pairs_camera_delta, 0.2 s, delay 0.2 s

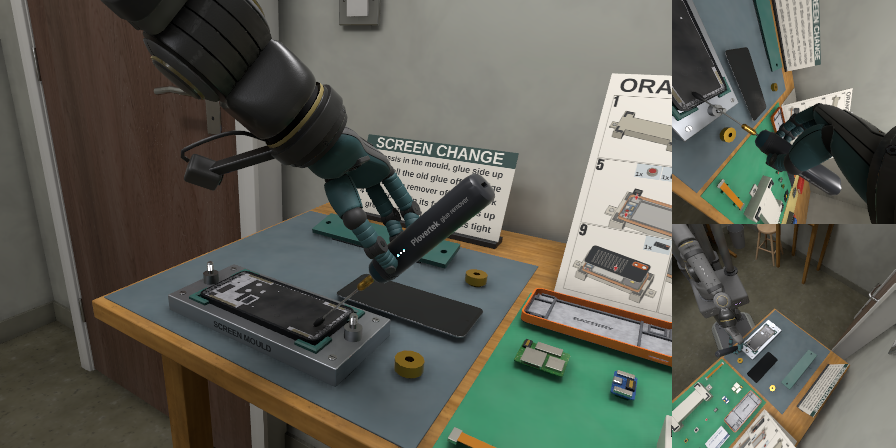R 51 23 401, 44 90 0, 56 -28 78, 21, tips 12 21 104, 20 55 105, 5 55 106. Base. Camera 286, 2 -94 -34

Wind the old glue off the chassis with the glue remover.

position x=+0 y=+2 z=-7 rotation rx=+0.0 ry=+0.0 rz=-0.1 grip=-15 thumb thumb_x=+2 thumb_y=+17 thumb_z=-5 index index_x=-2 index_y=-8 index_z=-2 middle middle_x=+0 middle_y=-8 middle_z=-3 | base forward=+0 left=+0 turn_left=+0.0
